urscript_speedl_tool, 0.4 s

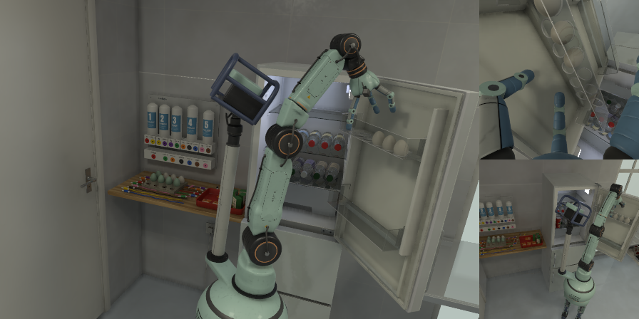R 476 182 1181, 59 80 11, -60 35 72, 102, tips 0 -52 147, 97 56 127, -11 7 147. Base. Camera 925, 2 31 95, 100 -7 0

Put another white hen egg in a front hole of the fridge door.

speedl(in_tool([0.016, 0.000, -0.055, 0.07, -0.10, 0.00]), a=5)
rq_move(72)
set_thumb([0.000, 0.000, 0.000])
set_index([0.000, 0.000, 0.000])
set_middle([0.000, 0.000, 0.000])
set_base([0.000, 0.000, 0.000])
